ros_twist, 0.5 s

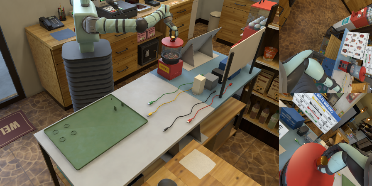R 601 -234 319, -1 -1 -100, 43 -90 0, 22, tips 13 21 104, 20 56 105, 5 56 105. L 300 301 374, 36 -93 -8, -39 -23 89, 81, tips 13 10 103, 18 -89 104, 3 -90 105. Base. Camera -16 -1743 1063, 19 77 -62, 97 -23 1

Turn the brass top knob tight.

right_twist: {linear: {x: 0.000, y: 0.000, z: 0.001}, angular: {x: 0.01, y: 0.00, z: 0.31}}
right_gripper: {position: 0.025}
right_thumb: {thumb_x: 0.000, thumb_y: -0.023, thumb_z: 0.004}
right_index: {index_x: 0.002, index_y: 0.012, index_z: 0.003}
right_middle: {middle_x: 0.001, middle_y: 0.015, middle_z: 0.005}
left_twist: {linear: {x: -0.001, y: 0.000, z: 0.000}, angular: {x: 0.00, y: 0.00, z: 0.00}}
left_gripper: {position: 0.081}
left_thumb: {thumb_x: 0.000, thumb_y: 0.000, thumb_z: 0.000}
left_index: {index_x: 0.000, index_y: 0.000, index_z: 0.000}
left_middle: {middle_x: 0.000, middle_y: 0.000, middle_z: 0.000}
cmd_vel: {linear: {x: 0.000, y: 0.000}, angular: {z: 0.000}}
